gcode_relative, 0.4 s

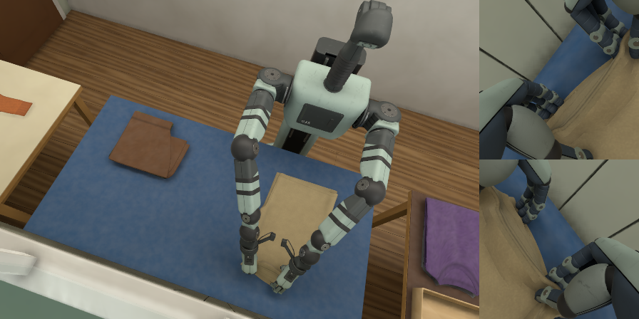R 667 -61 22, -2 13 -99, 97 24 1, 4, tips 15 22 104, 18 40 105, 4 38 106, -11 39 102. L 672 43 14, -3 -12 -99, -97 24 0, 61, tips 13 -1 104, 17 -75 106, 3 -75 105, -10 -76 102. Base. Camera 784 -166 1175, -42 -6 -91, -30 95 7

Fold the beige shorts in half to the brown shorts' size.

T1 G91 G1 X0.0 Y0.0 Z0.0 A0.0 B0.0 C0.0 S0.0
T2 G91 G1 X0.2 Y-0.6 Z2.3 A0.0 B0.0 C0.0 S45.5
T2 M100 (thumb) 0.0 -4.6 -0.3
T2 M100 (index) 0.0 2.3 0.1
T2 M100 (middle) 0.0 4.0 -1.0
T2 M100 (ring) 0.0 2.8 0.0
